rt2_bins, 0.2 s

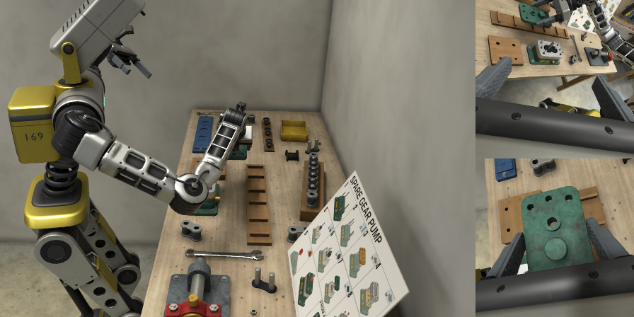R 505 43 154, 18 66 -73, 97 -26 0, 81. L 221 272 349, 54 -70 -47, -59 -71 37, 110. Base. Camera 169 -1272 826, 23 85 -47, 97 -24 2

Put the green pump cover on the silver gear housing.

0 98 111 141 128 128 128 90 128 128 128 128 128 128 0 128 128 128
